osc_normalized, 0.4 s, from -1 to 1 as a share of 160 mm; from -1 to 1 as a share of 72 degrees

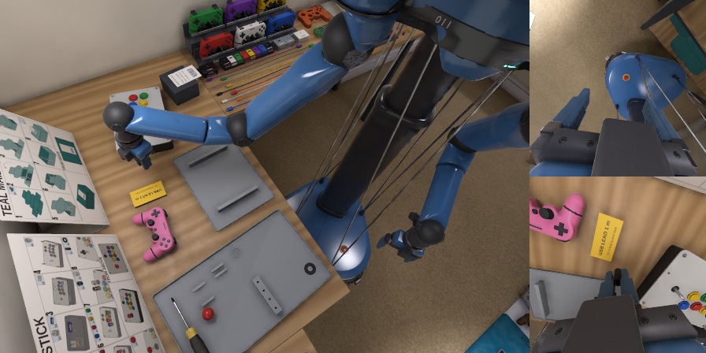R 385 -651 909, 0 0 -100, -11 -99 0, 14. L 180 216 722, 0 0 -100, 0 -100 0, 94. Base. Camera 664 -151 1734, -45 -15 -88, -46 89 8

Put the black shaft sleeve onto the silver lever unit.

[-0.460, -0.477, 0.004, 0.004, -0.002, -0.006, 0.84, 0.000, 0.000, 0.000, 0.000, 0.000, 0.000, -1.00, 0.000, 0.000, 0.000]
